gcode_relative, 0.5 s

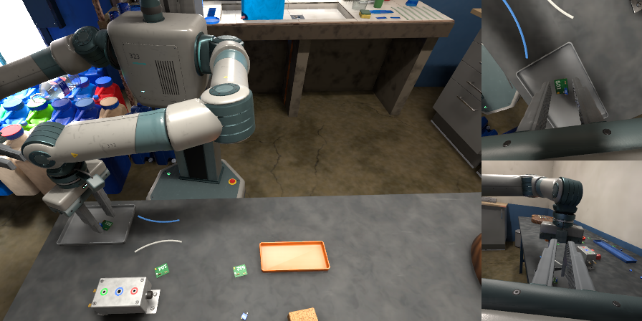R 576 -164 199, 17 99 1, 99 -17 0, 18. L 609 12 39, 0 0 -100, 99 -17 0, 38. Base. Camera 907 424 624, -69 -12 -71, -16 99 -1

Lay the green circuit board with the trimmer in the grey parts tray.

T2 G91 G1 X0.0 Y0.1 Z63.4
